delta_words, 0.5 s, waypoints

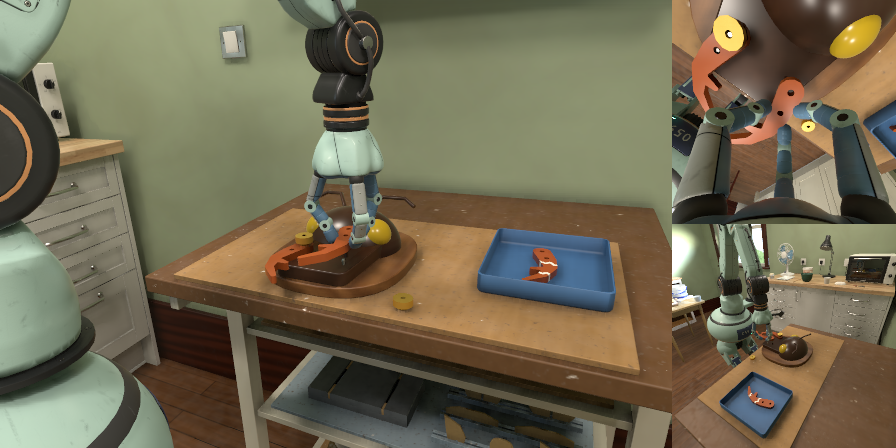R 8 234 620, -1 100 1, 97 1 -26, 27, tips 0 -24 147, 16 11 145, -17 11 145. Base. Camera 331, -2 33 94, 100 5 0

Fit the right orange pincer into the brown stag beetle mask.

R left 4 down 10 away 2 tipaway 0 close 16t500513495i500492499m500494499 B499500500
